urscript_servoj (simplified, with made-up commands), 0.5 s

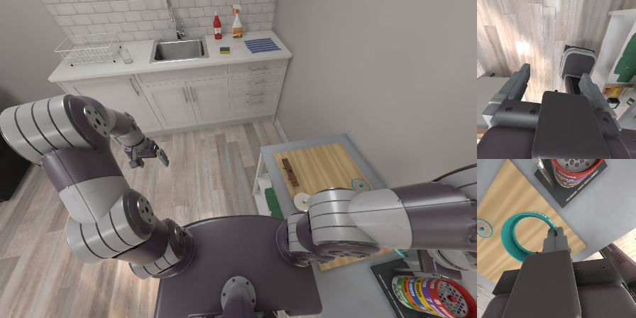R joints 100 -3 35 109 -3 27 17, -4 -532 229, -6 -20 -98, -91 41 -3, 4. L joints 23 9 28 100 0 44 -23, 389 331 232, 0 0 -100, 0 -100 0, 94. Torso joints 759. Base. Camera 11 -5 802, 55 -3 -83, -6 -100 0
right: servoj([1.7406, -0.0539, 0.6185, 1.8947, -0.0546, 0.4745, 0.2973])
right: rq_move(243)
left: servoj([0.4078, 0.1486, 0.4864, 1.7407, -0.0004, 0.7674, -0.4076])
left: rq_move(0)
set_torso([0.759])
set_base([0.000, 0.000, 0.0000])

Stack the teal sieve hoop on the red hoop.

right: servoj([2.0471, 0.0742, 0.5654, 1.7427, -0.0821, 0.5524, 0.2947])
right: rq_move(255)
left: servoj([0.4072, 0.1481, 0.4865, 1.7411, -0.0008, 0.7669, -0.4067])
set_base([0.000, 0.000, -0.0001])
